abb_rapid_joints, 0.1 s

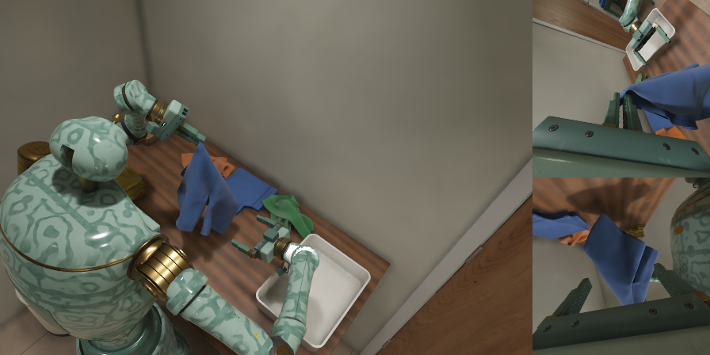R joints 16 70 -19 109 163 -78 -64, 385 -238 223, 0 96 -28, -100 0 0, 110. L joints 78 4 -30 129 112 -135 -3, 391 -34 470, 43 -72 -54, -34 42 -84, 8. Torso joints 319. Base. Camera -179 -615 1249, 57 34 -75, 61 -78 10
T_ROB_R: MoveAbsJ [15.9,69.8,-19.2,108.9,163.2,-77.8,-64.0], vmax, fine, tool0;
T_ROB_R: g_MoveTo 110.0;
T_ROB_L: MoveAbsJ [77.8,4.5,-30.3,129.1,111.8,-134.6,-3.2], vmax, fine, tool0;
T_ROB_L: g_MoveTo 7.7;
Set_torso [319.4];
Set_base [0.0,0.0,0.0];

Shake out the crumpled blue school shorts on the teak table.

T_ROB_R: MoveAbsJ [15.3,69.0,-18.4,108.7,163.3,-78.2,-64.0], vmax, fine, tool0;
T_ROB_L: MoveAbsJ [77.2,3.9,-29.6,129.1,111.1,-134.4,-4.4], vmax, fine, tool0;
T_ROB_L: g_MoveTo 7.1;
